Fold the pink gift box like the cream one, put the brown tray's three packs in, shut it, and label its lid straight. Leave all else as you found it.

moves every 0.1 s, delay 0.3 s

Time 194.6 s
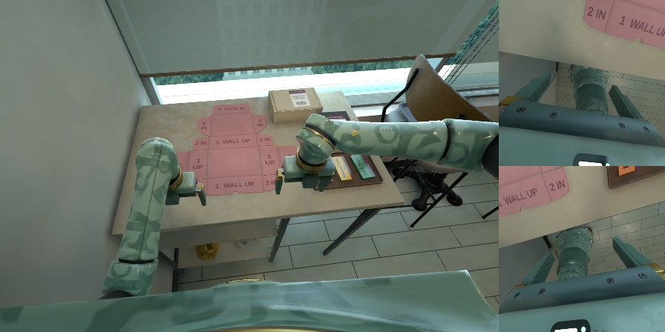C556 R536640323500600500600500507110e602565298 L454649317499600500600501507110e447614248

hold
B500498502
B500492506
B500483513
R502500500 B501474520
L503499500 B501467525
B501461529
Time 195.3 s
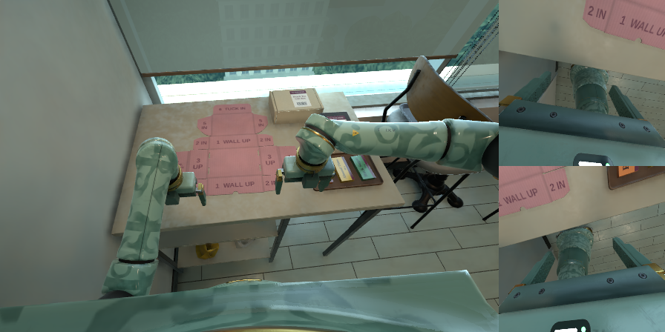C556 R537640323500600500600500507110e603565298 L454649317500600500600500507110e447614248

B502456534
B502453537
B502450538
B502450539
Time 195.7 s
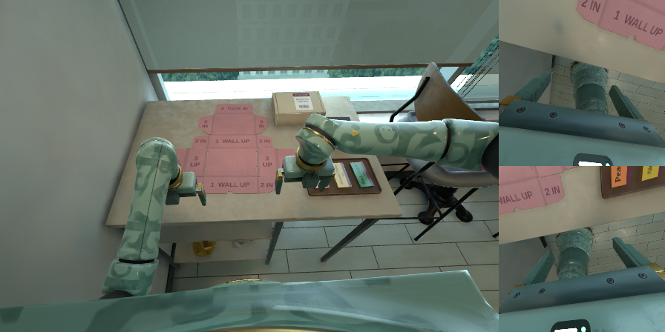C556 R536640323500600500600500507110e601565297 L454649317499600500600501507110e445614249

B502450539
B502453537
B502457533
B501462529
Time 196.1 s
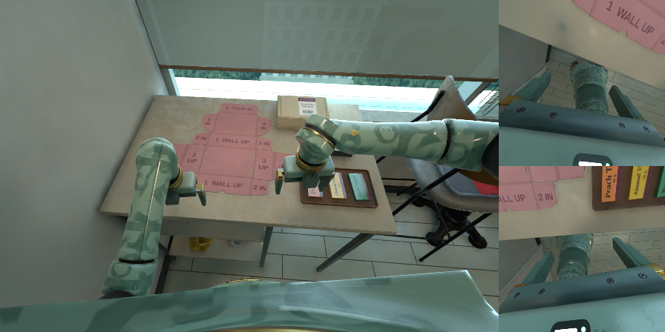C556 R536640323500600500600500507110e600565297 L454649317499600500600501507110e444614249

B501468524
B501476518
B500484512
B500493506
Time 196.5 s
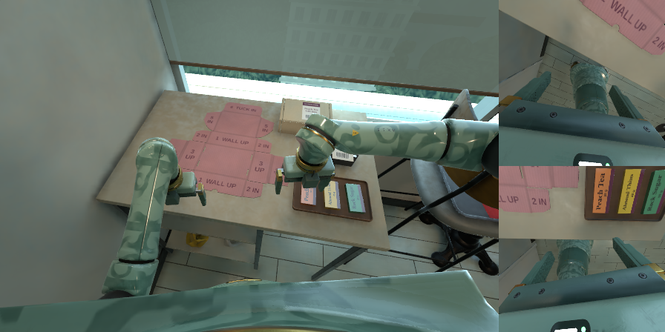C556 R536640323500600500600500507110e601565297 L454649317499600500600501507110e445614248

hold
hold
hold
hold
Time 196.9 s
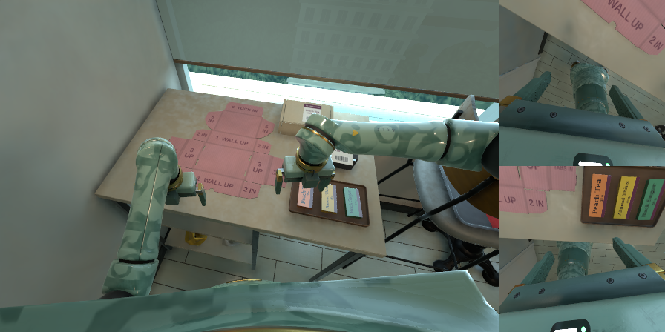C556 R536640323500600500600500507110e602565298 L454649317499600500600501507110e446614248

hold
hold
Re501502501 Le505504501
hold
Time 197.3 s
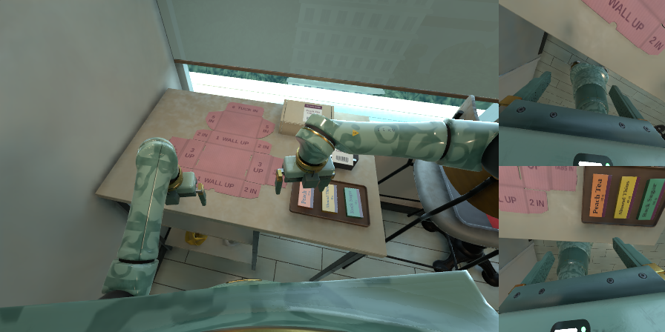C556 R536640323500600500600500507110e602565298 L454649317499600500600501507110e446614248

Re501503501 Le506505501
hold
hold
hold
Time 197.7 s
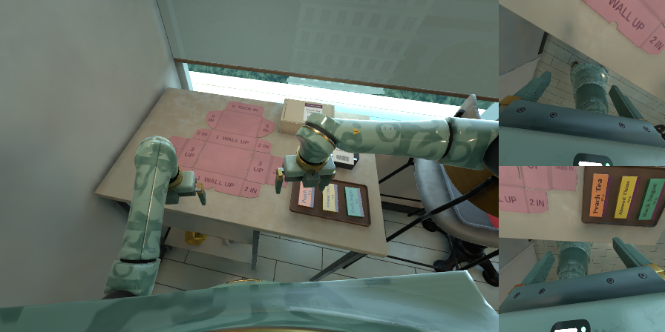C556 R536638323500600500600500507110e602564298 L454648317499600500600501507110e448614248

hold
hold
L500501499500499499500
L498505496500497495500
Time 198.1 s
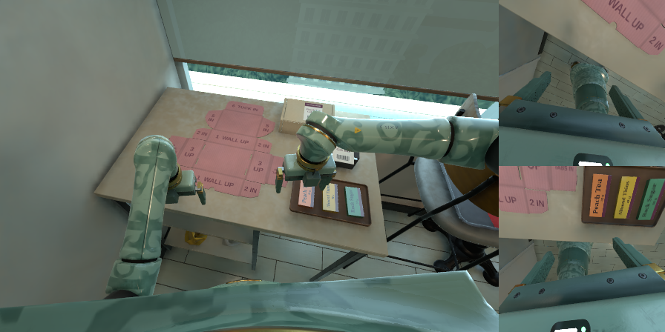C556 R536638323500600500600500507110e603564299 L454647317499600500600501507110e449614248

L495510492501494488500e481504487
L491513489502491481500e468506479
L487509488504487476500e460505472
L482500490507484472500e454502466
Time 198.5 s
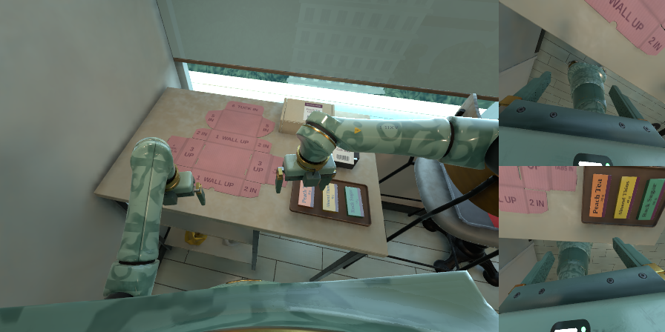C556 R536638323500600500600500507110e602564298 L453648316505600500599495510110e448614247

L477487493509482471500e449496463
L473473497511482472500e449491463
L470461500512482474500e451486464
L471455503512484477500e456483469
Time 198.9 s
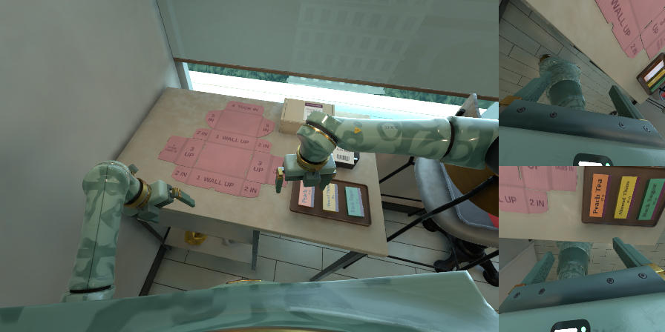C556 R536638323500600500600500507110e603564298 L447650312539591512587460527110e432616236

L475456504510487481500e463482476
L481463504508491486500e473485482
L488475503506495491500e484490489
L495488501503497496500
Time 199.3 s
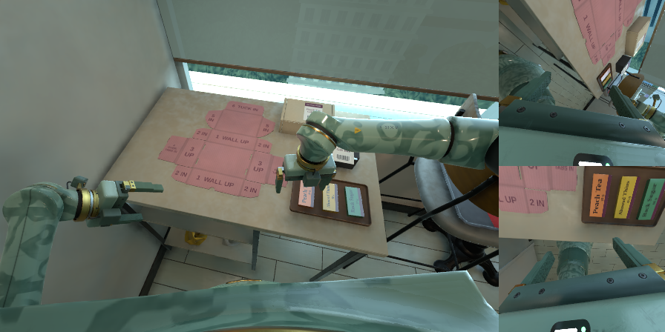C556 R536638323500600500600500507110e603564299 L437637312560572535562430535110e412610222

L499496500
hold
L500500500
hold
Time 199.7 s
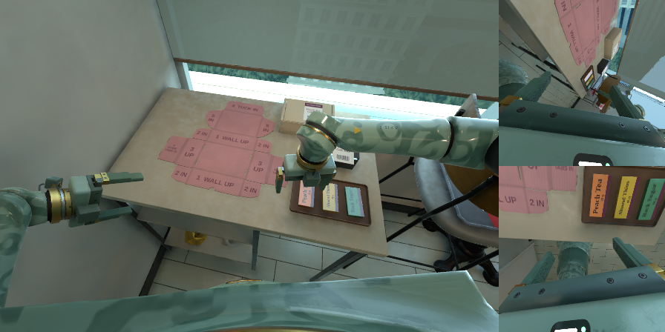C556 R536638323500600500600500507110e603564299 L431625313566559547548419534110e404606217

hold
R498500501500503500500
R496500503500506501500
R494500505500510502500e496500503
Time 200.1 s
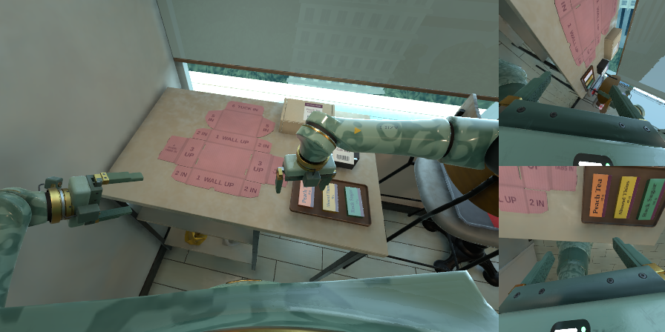C556 R536638323500600500600500507110e603564298 L431625313565559547548419534110e404606217

R491501507500514502500e494498505
R489501508500518502500e491499506
R487500510500521503500e490499506
R484500512500525504500e489500506
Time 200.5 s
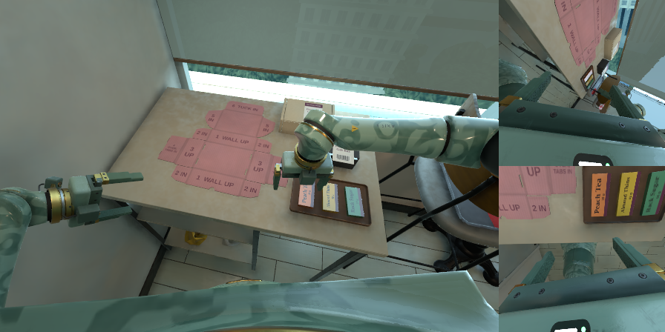C556 R534638325499600500600501495110e602564299 L431625313565559547548419534110e404606217

R482500514500528504500e487500507
R479500515499531505500e485499508
R478499516498534506500e485498508
R476498518498537507500e484498508
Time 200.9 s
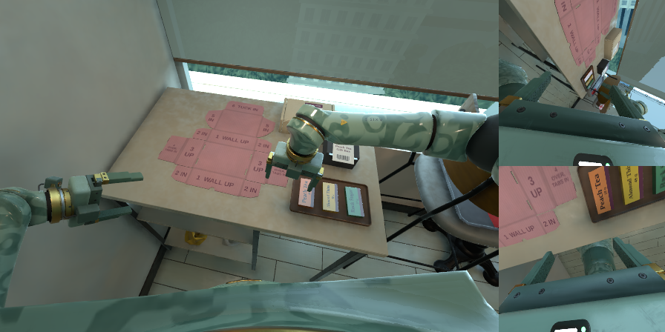C556 R529638329495600500594505467110e597564302 L431625313565559547548419534110e404606217

R475498519497539507500e482498508
R474497519496540507500e480498508
R473495520495541508500e481497507
R471494520495542509500e480497507
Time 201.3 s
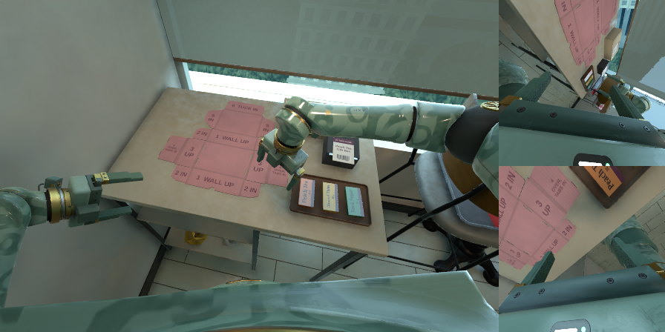C556 R518638337487599503561510421110e590563305 L431625313565559547548419534110e404606217

R471494520494543509500e480497506
R472493520493543510500e480496506
R471491521493543511500e479495506
R472490521492542511500e479495505
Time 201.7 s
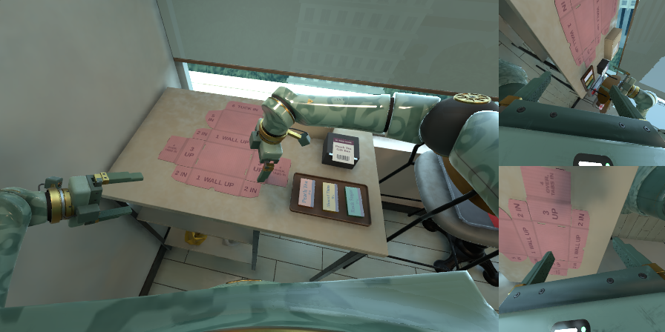C556 R506636345478597506503507400110e582562309 L431625313565559547548419534110e404606217

R473490519491540511500e480496504
R474489518491539511500e481496503
R475488517491537512500e482495503
R476488516491534512500e483495502
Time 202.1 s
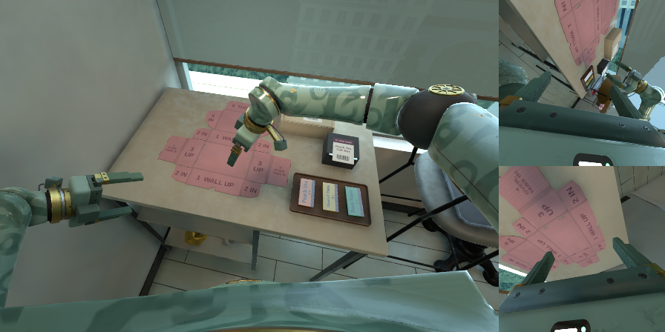C556 R494633354469594511443491418110e572560311 L431625313565559547548419534110e404606217

R478489515491532511500e482496502
R481489514491528511500e485496501
R483489512492525510500e487496501
R485490510493522509500e489497500
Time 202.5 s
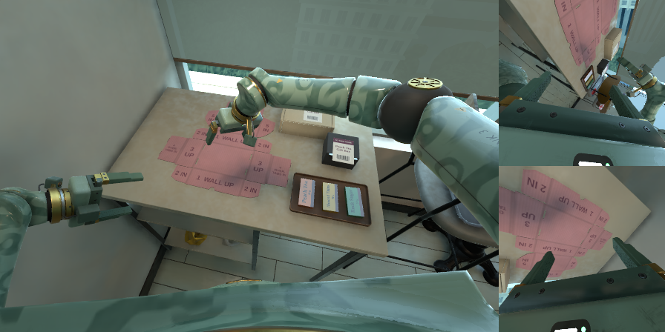C556 R483628362461590517413470460110e564558312 L431625313565559547548419534110e404606217

R487492508494519508500e491498500
R490492507495515507500e492497501
R492494506496511505500
R495495504498508503500
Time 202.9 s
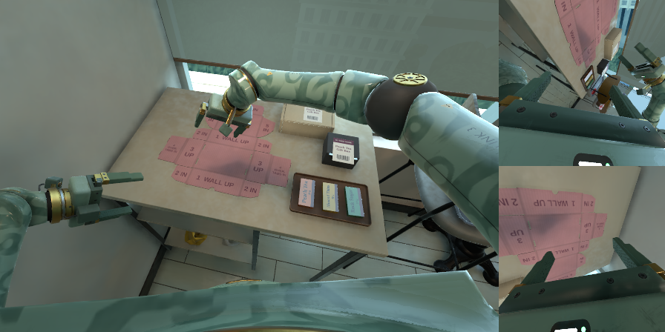C556 R476624367455587522411455497110e558557313 L431626313565559547548419534110e404606217

R498498502499504502500
hold
hold
hold
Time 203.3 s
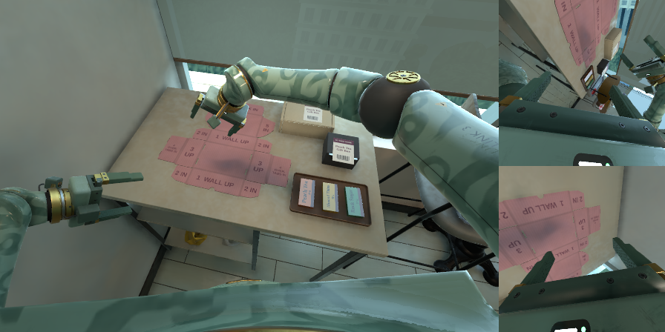C556 R473622369453585525415449513110e555556313 L431625313565559547548419534110e404606216

R500502499 L500502500e490497498
R500507499e500507501 L500507499e477493496
R500514500e500515501 L500514499e471494496
R500521500e500521501 L500520500e472498498
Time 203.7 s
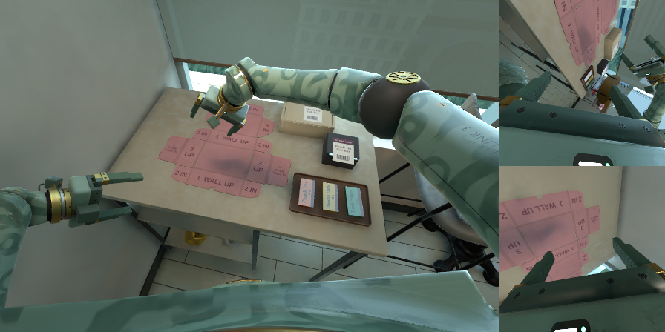C556 R473622369453585525415449513110e555556313 L431625313566559547548419534110e404606217

R500527500e500526501 L500526500e476502500
R500527500e500527501 L499527500e480505501
R500523500e501524502 L499523499e485507501
R501520499e502522502 L500520499e487508502
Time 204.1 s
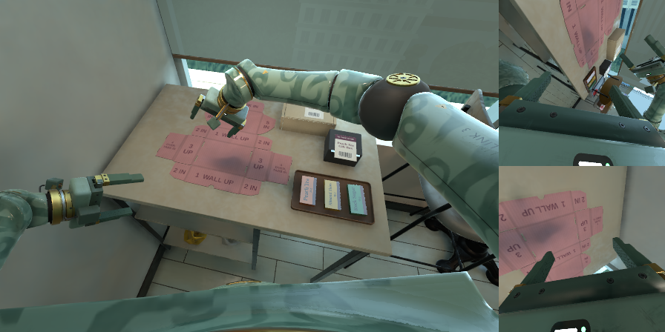C556 R473623368453585524415449513110e555555312 L432626312566559547548419534110e394597215

R501519500e502521502 L501519500e489509502
R500518500e502520503 L501518500e490509502
R500520500e502521503 L500520500e489509503
R500520499e502522503 L499519499e489509503
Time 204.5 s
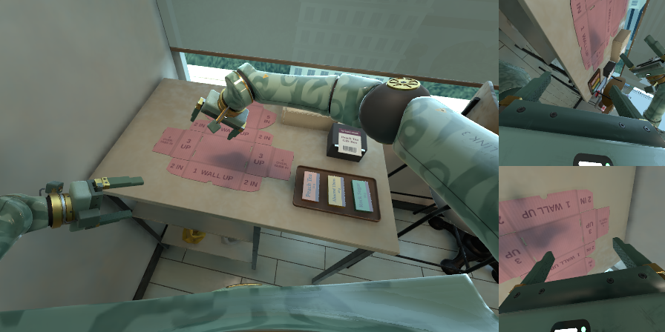C556 R473624367453585525415449513110e556557312 L431627311566559547548419534110e386591214

R500521499e502523503 L500521499e490509503
R500518500e502521503 L500519500e490508504
R501518500e503521503 L500518500e489506505
R500516500e504520504 L500516499e488504505
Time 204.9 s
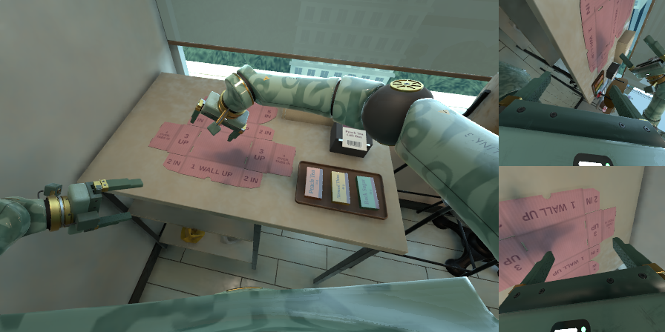C556 R473624365453585525415449513110e557557311 L431627309566559547548419534110e382586213

R500511499e504517505 L500512499e487500506
Re503510503 Le489495506
hold
hold
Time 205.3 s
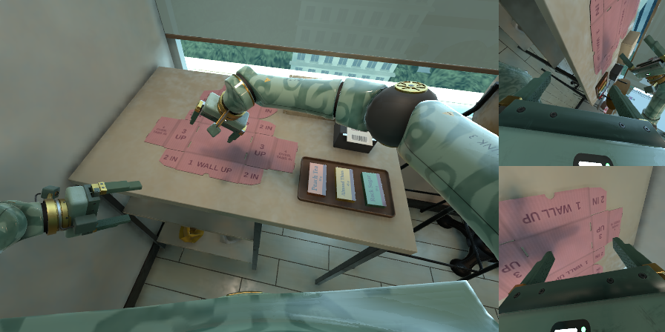C556 R473623363453585524415449513110e558558311 L432626307566559547548419535110e378580213

hold
hold
hold
Le509512495
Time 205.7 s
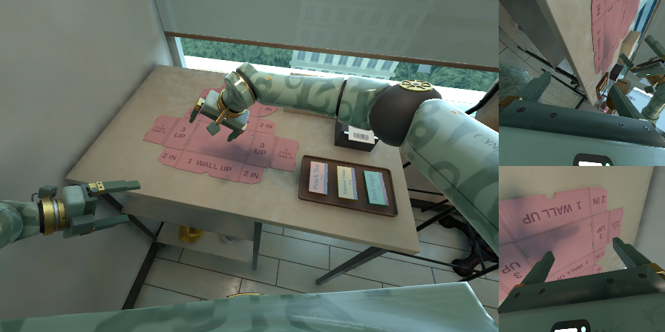C556 R473621363453585525415449513110e559558311 L432625307566559547548419534110e375577214

Le520527490
L501500499e528535489
Le531536492
Le534535495
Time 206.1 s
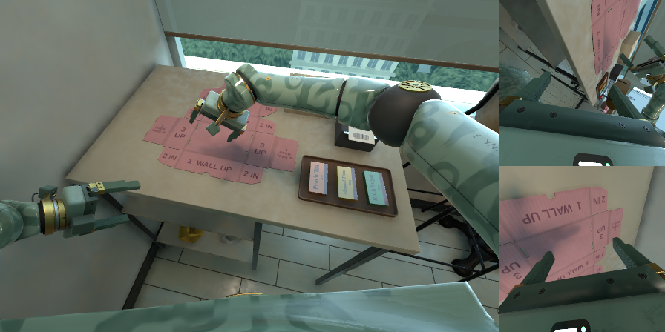C556 R473622363453585525415449513110e559559311 L432625307566559547548419534110e376579213

Le536533498
Le538531502
Le539529505
L501500500e539526508
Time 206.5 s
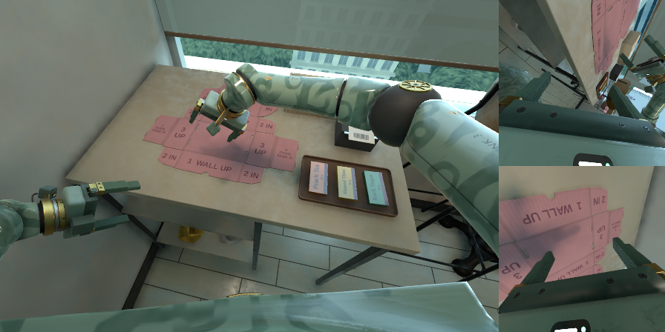C556 R473621363453585525415449513110e559558311 L432625307566559547548419534110e389593209

L501500500e529518508
Le513508504
hold
hold
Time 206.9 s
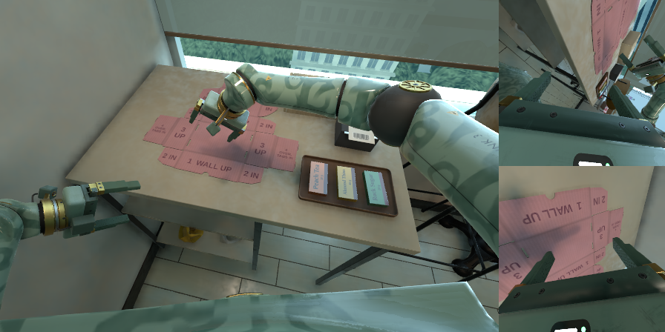C556 R473621363453585525415449513110e559558311 L432625307566559547548419534110e405606211

R500511500500500500469
R500523500500501500460
R500529500500501500460
R500528501500500500460
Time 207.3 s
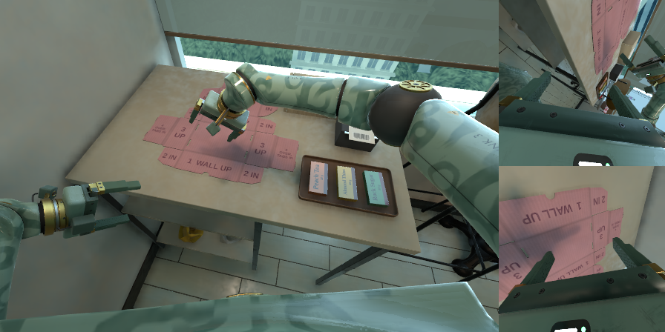C556 R473621363453585525415449513110e559558311 L432625307566559547548419534110e409608212

R499527500500500500460
R499527500500500500460
R500526500
R500523500
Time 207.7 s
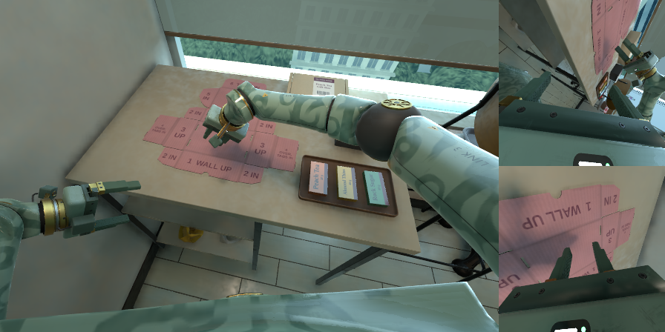C556 R473634363453585524415449514029e556565309 L432625307565559547548419534110e409608212

R500519500501501500500
R500515498
R497509487
R495504475
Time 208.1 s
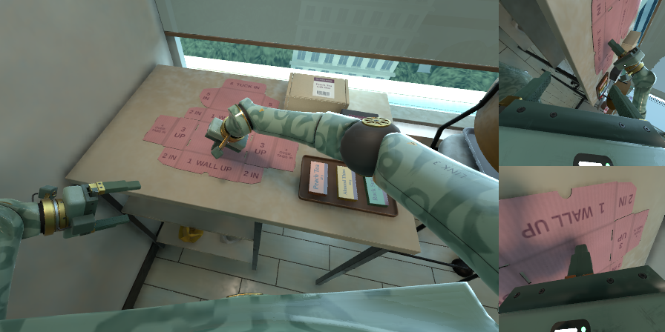C556 R473644363453585524415449514000e551571306 L432625307565559547548419534110e409608212

R493504468
R493504467
R493504466
R493504466
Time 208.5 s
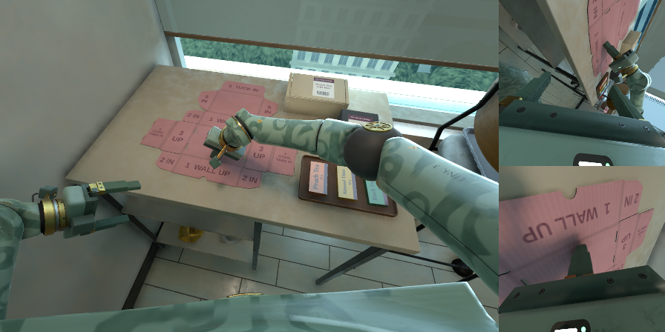C556 R472647357453584526415448514000e553573305 L432625307565559547548419534110e409608212

R493505466
R493504465
R494505465
R494505466
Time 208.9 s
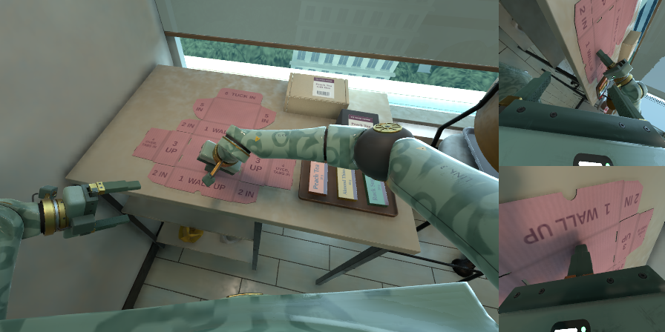C556 R469646346453584526416448514000e558574305 L432625307566559547548419534110e409608212

R493505466
R493503468
R496493478e498495502
R499482490e501486507
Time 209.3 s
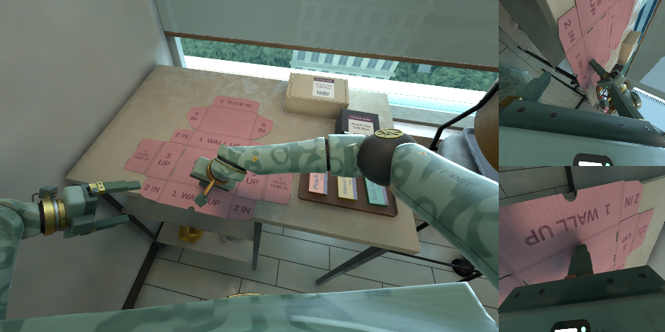C556 R466646331453584526416448514000e559576304 L432625307565559547548419534110e409608212

R500474498e503483509
R500474499e503486507
R500483499
hold
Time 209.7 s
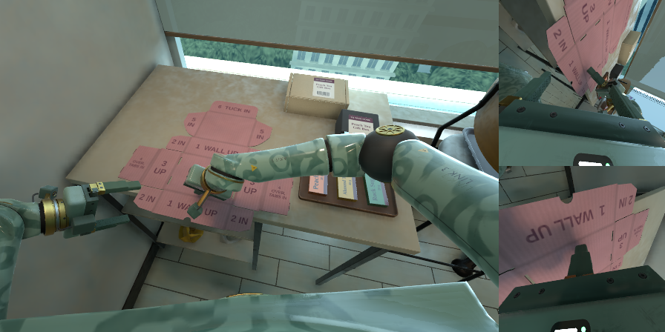C556 R464642324453584526415449514000e560574305 L432625307566559547548419534110e409608212

hold
hold
R513493504499499500510 L500505500504501494488
R525486507499498501500 L500511499507502488476
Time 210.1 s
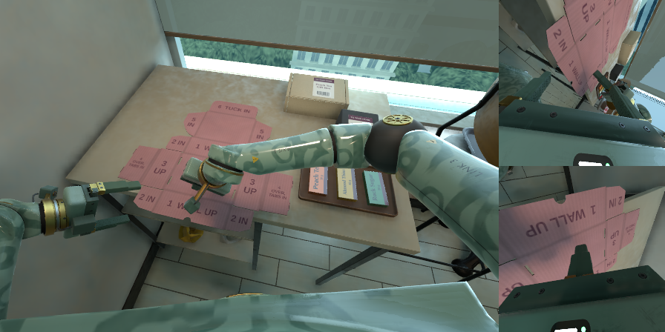C556 R464636324453584525415449514000e561571307 L432625307565559547548419534110e409608212

R530483508499497502500 L501514499508502487500
R531483509499497502504 L501513499509502487487
R530484509499498501500 L500513499509501487500
R530484509499498501504 L499513499509501487488e514507508
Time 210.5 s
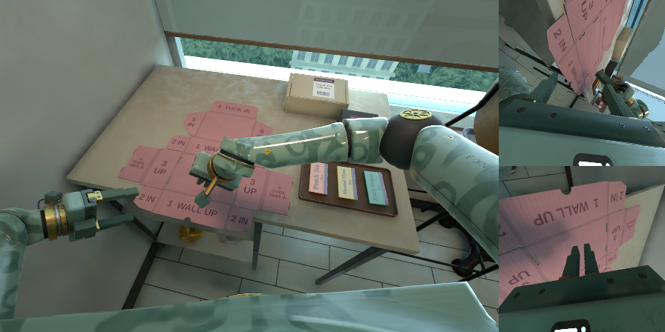C556 R471633326452584524416448513010e567569307 L432628307573548549539413528086e412609211

R530484508499498501500 L499513499509502487500
R530484508498497502504e529484496 L499512499508502487488
R529484508 L500513499508502487500
R528484508499498502506 L500513499508501488496
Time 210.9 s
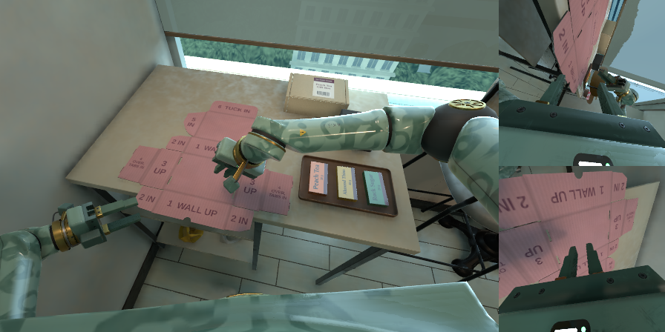C556 R484626330449584521416446511018e581564307 L431634307581526552522404515061e418611213

R527483509499497502500 L501515500506501491500
R525482510498497502506 L503515501504501494500
R522481510498498501500 L506515503
R521480509499498501505 L509514505500500499495
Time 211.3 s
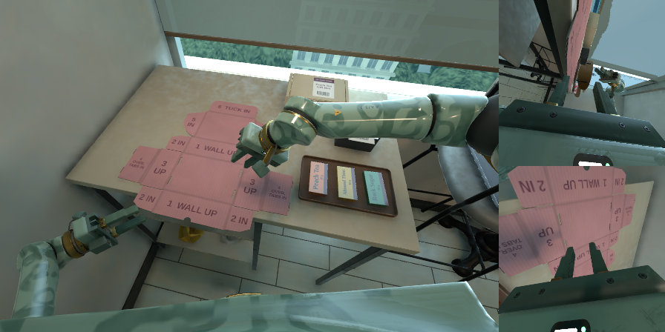C556 R495620333447583518417445509028e593558305 L431639306585506552505400504045e420613219

R520479509499497502500 L512509507
R521479510498497502506 L515504508500500501495
R521479510498498502500 L517502509
R520480510498498502506 L517500510500500500495
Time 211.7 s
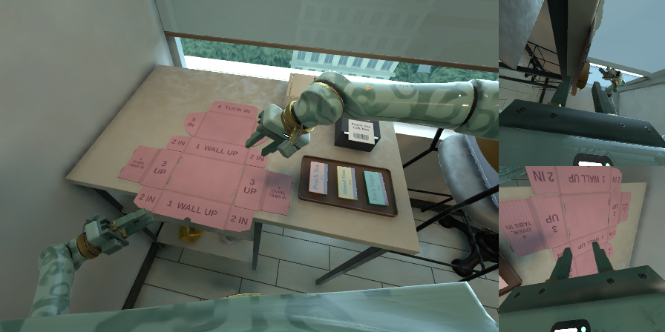C556 R505612338444582515418443507039e602552301 L433646307586499551499400500040e421614224

R520480510499497502500 L517499511
R520480510499497502505 L517499510500500500485
R519481509499498502500 L511499506
R517483507499498502504 L504500501499500500485
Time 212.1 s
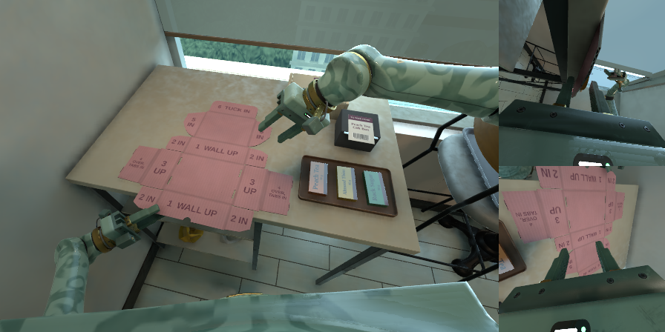C556 R515602343441580510420440506051e608548298 L441647312586499551499400500030e425615227

R515484507499498501500
R514485507499498501500 L499500499
R509491505
hold
